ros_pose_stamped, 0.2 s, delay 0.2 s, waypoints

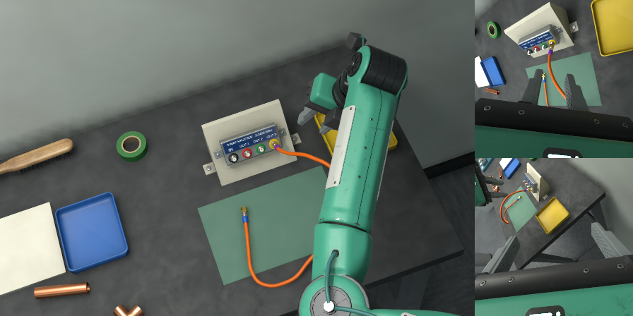R 468 -376 270, 63 48 -61, 30 -88 -38, 110. L 655 -67 194, 48 8 -87, -84 -22 -49, 34. Camera 335 596 1385, 30 -40 -87, -89 -45 -11
right_pose: {position: {x: 0.4680, y: -0.3763, z: 0.2696}, orientation: {x: -0.894, y: -0.068, z: -0.373, w: 0.238}}
right_gripper: {position: 0.1100}
left_pose: {position: {x: 0.6552, y: -0.0670, z: 0.1944}, orientation: {x: -0.762, y: 0.596, z: -0.172, w: 0.187}}
left_gripper: {position: 0.0338}

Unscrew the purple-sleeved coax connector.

right_pose: {position: {x: 0.4681, y: -0.3752, z: 0.2700}, orientation: {x: -0.894, y: -0.069, z: -0.374, w: 0.238}}
left_pose: {position: {x: 0.6885, y: -0.0677, z: 0.1461}, orientation: {x: -0.723, y: 0.628, z: -0.135, w: 0.254}}
